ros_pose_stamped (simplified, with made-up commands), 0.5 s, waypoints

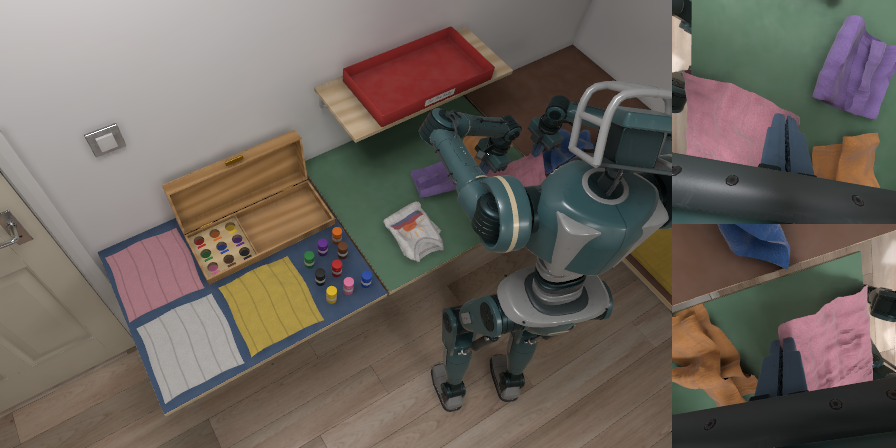R 485 -160 135, 0 0 -100, -96 -29 0, 2. L 422 57 132, -6 21 -98, 96 28 0, 2. Base. Camera -598 735 1570, 53 -10 -84, -17 -99 2
right_pose: {position: {x: 0.4846, y: -0.1598, z: 0.1353}, orientation: {x: -0.804, y: 0.595, z: 0.000, w: 0.001}}
right_gripper: {position: 0.0015}
left_pose: {position: {x: 0.4222, y: 0.0570, z: 0.1322}, orientation: {x: -0.596, y: -0.796, z: -0.064, w: 0.086}}
left_gripper: {position: 0.0017}
base: {forward: 0.0000, left: 0.0000, turn_left: 0.000}

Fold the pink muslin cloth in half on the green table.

right_pose: {position: {x: 0.5151, y: -0.1506, z: 0.1350}, orientation: {x: -0.797, y: 0.604, z: 0.000, w: 0.005}}
right_gripper: {position: 0.0000}
left_pose: {position: {x: 0.4586, y: 0.0673, z: 0.1321}, orientation: {x: -0.606, y: -0.788, z: -0.066, w: 0.084}}
left_gripper: {position: 0.0000}
base: {forward: -0.0001, left: 0.0001, turn_left: 0.000}
